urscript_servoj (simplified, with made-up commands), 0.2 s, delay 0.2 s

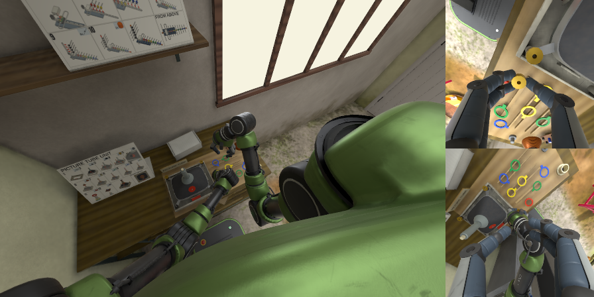R joints 5 -1 137 36 -109 141, 419 -189 1194, 0 0 -100, -58 -81 0, 29, tips 0 -24 145, 12 22 146, -12 23 146. L joints -59 15 63 -41 -77 -86, 383 -148 889, 1 -1 -100, 90 43 0, 14, tips 0 17 145, 12 -15 147, -12 -14 147. Torso joints 829. Base. Camera 95 -32 1820, 47 -23 -85, -43 -90 0
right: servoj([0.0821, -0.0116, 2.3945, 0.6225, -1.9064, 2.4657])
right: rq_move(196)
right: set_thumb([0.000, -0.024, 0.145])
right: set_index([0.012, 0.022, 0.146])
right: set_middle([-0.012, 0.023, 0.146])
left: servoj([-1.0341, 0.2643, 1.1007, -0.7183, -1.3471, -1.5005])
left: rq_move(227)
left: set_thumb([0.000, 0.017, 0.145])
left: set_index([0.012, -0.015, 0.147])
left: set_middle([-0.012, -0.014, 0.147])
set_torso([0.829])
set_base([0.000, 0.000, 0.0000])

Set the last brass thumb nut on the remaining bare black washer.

right: servoj([0.0825, -0.0105, 2.3923, 0.6222, -1.9061, 2.4648])
right: set_thumb([0.000, -0.024, 0.146])
right: set_middle([-0.012, 0.023, 0.147])
left: servoj([-1.0098, -0.0064, 1.6032, -0.7022, -1.5816, -1.6010])
left: rq_move(255)
left: set_thumb([0.000, 0.006, 0.141])
left: set_index([0.012, -0.005, 0.144])
left: set_middle([-0.012, -0.006, 0.144])
set_base([0.000, 0.000, -0.0001])
